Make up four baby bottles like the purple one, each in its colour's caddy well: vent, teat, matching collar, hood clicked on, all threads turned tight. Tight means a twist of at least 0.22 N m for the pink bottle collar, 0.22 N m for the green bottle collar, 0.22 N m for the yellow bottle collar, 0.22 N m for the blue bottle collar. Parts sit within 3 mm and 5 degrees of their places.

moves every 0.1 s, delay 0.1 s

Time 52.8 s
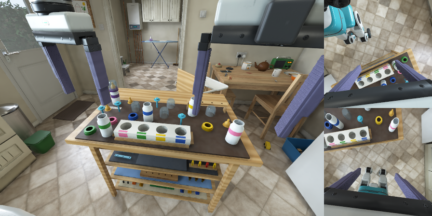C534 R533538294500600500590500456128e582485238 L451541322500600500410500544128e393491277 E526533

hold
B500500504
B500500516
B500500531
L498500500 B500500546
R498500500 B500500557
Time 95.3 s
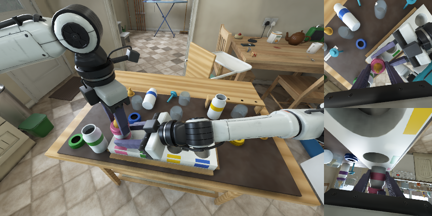C546 R465596308416547527469500405053e596556289 L467583308500600500559500419054e396530288 E500546

hold
L500500500500496500500
L500499500500476500500
L500500500500455500500e500493499
L500500500500446500500
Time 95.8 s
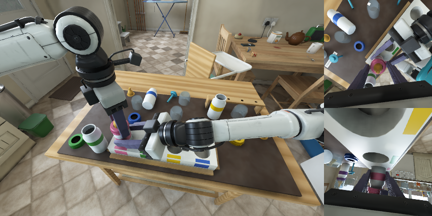C546 R465596308416547527469500405053e596555289 L467583307500600500566500425066e396531287 E500546

L499499500500444500500
L499500500500444500500
L500500500500444500500e498494498
L500500500500443500500
L500500500500443500500
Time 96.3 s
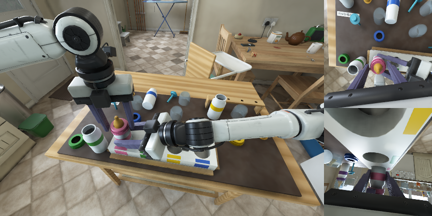C546 R465596308416547527470500405053e596556288 L467583307500600500595500530066e395527286 E500546

L500500500500444500500e501493499
L500500500500444500500
L500500500500444500500
L500500500499444500500e501493499
L500500500499444500500
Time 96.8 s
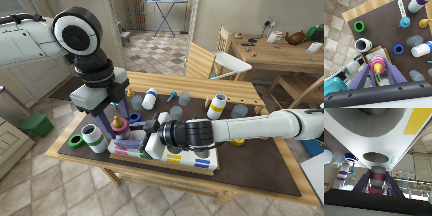C546 R465596308416547527469500405053e596555288 L467583307500600501531499595066e395525286 E500546

L500500500500443500500
L500500499500443500500
L500500500500444500500e500492498
L500500500500444500500
L500500500499444500500
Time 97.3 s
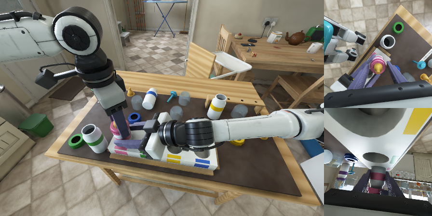C546 R465596308416547527469500405053e597555288 L467583307500600501424500565066e395520285 E500546

L500500500499444500500e500492498
L500500500500444500500
L500500500500444500500
L500500500500444500500
L500500500500443500500e502491498
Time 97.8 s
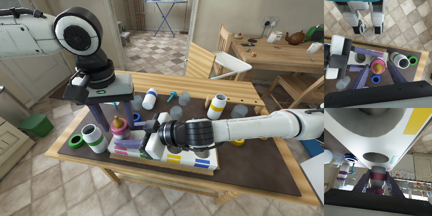C546 R465596308416547527469500405053e596555289 L467583307500600500403500476066e395518284 E500546

L501500500500447500474
L501499500500467500500
L500500500
hold
hold
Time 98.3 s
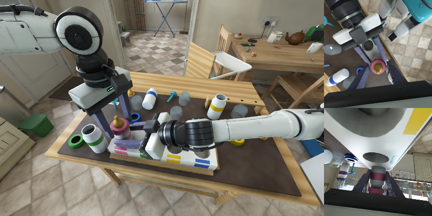C546 R465596308416547527469500405053e596555288 L467583307500600500443500418057e396515284 E500546

hold
L500500501500500500500
hold
hold
L500500500500523500500
L500500500500547500500e499505501
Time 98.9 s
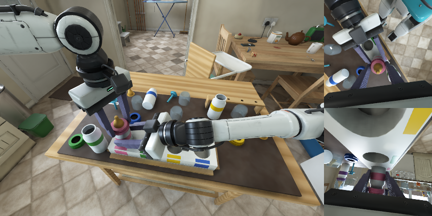C546 R465596308416547527469500405053e596555289 L467583307500600500443500418056e396515284 E500546

L500500500500556499500
L500500500500556499500
L500500500500556500500e499506502
L500500500500556500500
L500501500500557500500
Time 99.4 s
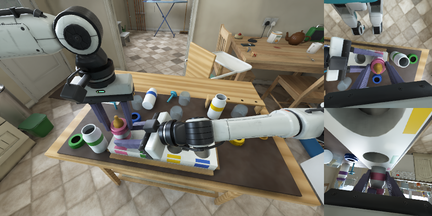C546 R465596308416547527469500405053e596555289 L467584307500600500401500512056e396519285 E500546

L499501500500557499500e500507501
L499500500500556499500
L499500500500556500500
L500501500500556500500
L500501501500556500500e500504501
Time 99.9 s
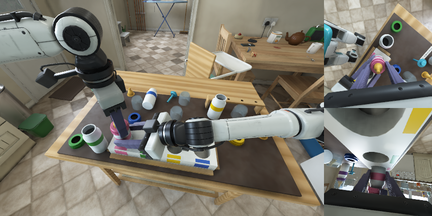C546 R465596308416547527469500405053e596555289 L467584307500600500463500593056e395524286 E500546

R500500500 L500501501500557500500
L500500500500557500500
L500501500500556500500
L500501500500556500500e501503501
L500500501500556500500
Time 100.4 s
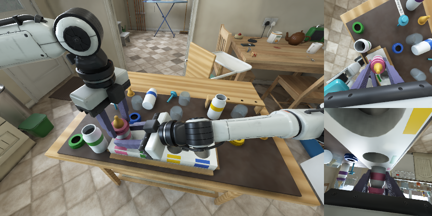C546 R465596308416547527469500405053e596556288 L467584307500600500563500578056e395526286 E500546

L500501501500556500500
L500501500500557500500
L500501500500555500500
L500501500500548500500e500501500
L500501500500540500500
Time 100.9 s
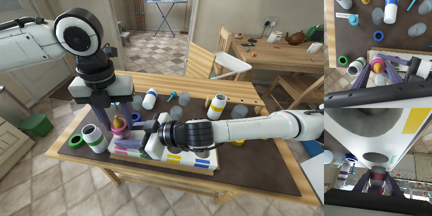C546 R465596308416547528468500405053e596556288 L467584308500600500600500496056e396529287 E500546

L500501499500535500500
L501501499500536500500
R499500499500498500494 L501501500500536500500
L500501500500533500500
L501501499500520499500
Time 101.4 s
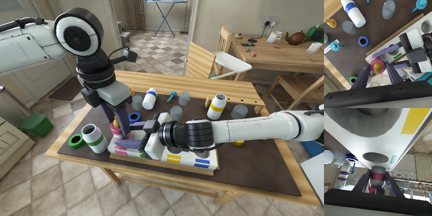C546 R465596308416547528468500405053e596556288 L467584308500600500576500435056e396530287 E500546

L500501499500508500500
hold
hold
hold
hold
R499500499500498500514 L501501500500502500510
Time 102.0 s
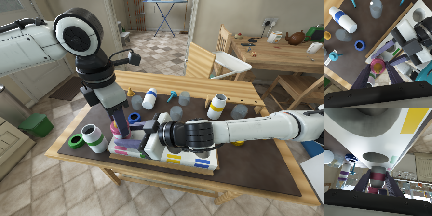C546 R465596308417547529467500405052e596557288 L467584308500600500564500423056e396531287 E500546

hold
hold
hold
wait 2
R500500500500499500500
hold
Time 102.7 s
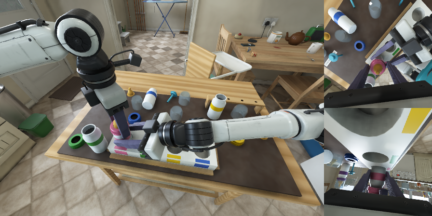C546 R465596308416547528469500405052e596556289 L467584308500600500563500422066e396531287 E500546

hold
hold
R505497499 L499494500500496500500
R514492496 L499483500500489500500
R523484497499500498500e518470495 L498470502500481500500
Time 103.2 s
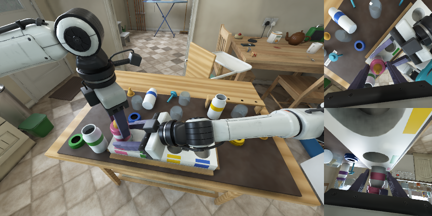C546 R466595308416547527469500405066e599554287 L467582307500600500566500425066e396529287 E500546

R529476501498499493500e518444497 L495459506499475500500e501469495
R530479510498499488500e512430496 L489457512500474500500e499463491
R529490522497499486500e501428496 L484463516500475500500e497468488
R528497533497499485503e495442495 L480471520500476500500e496476489
R531498540497499483500e496472497 L474479528500475500500e495485490
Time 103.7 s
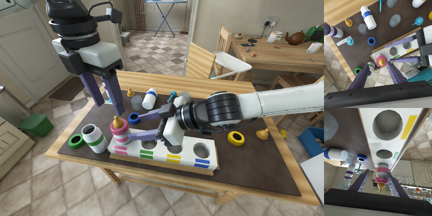C546 R480587312423559524470501404066e604528286 L463564312500600500590500457066e396516284 E500546

R534500541496499481500e495492501 L468486534500473500500e495486490
R536502540495498481500e491496505 L464494537500472500500e496491492
R536502541495497481500e484493508 L463500538501471501500e497498497
R536501542495497480500e478493511 L463505539501471501500e500502502
R536502542496498480503e473493513 L464507539500471501500e503503504
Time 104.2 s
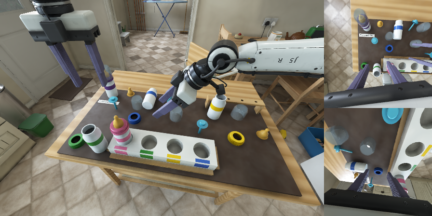C546 R499586334447583517474503403069e600519287 L446557330500600500600500507066e393510280 E500546

R536503542496498481500e468494514 L465509537500471501500e506504506
R537503542496498481500 L468510534501472501500
R537503541495498480500 L475511527501475501500
R535505538495498480503 L483512518501478501500
R527508530496498482500 L492508510501487501500
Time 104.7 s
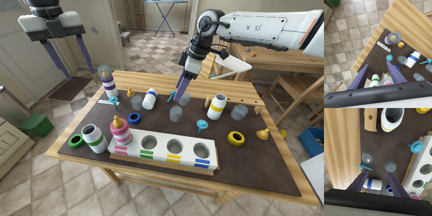C546 R519587356478597505480501402072e581518294 L428561348500600499582500557066e396513283 E500546

R520510521498499485500 L497504504501495500500
R512507511499499490500
R505504504
R501502502501500498500
R501501501
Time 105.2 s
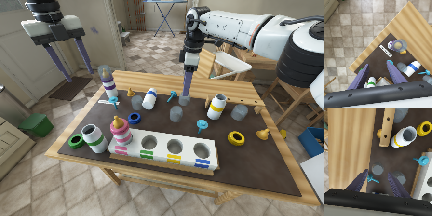C546 R528591365499600499483499401075e562522299 L426564351500600500574500567066e397514284 E500546

hold
hold
R501511501
R502522501
R501529500
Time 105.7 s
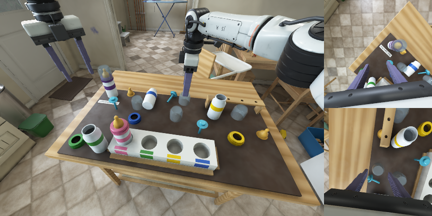C546 R528594366500600500483500401075e563524299 L426564351500600500575500567066e397514284 E500546

R500529500
R500524500
R500517500500500500465
R500509500
R500504500
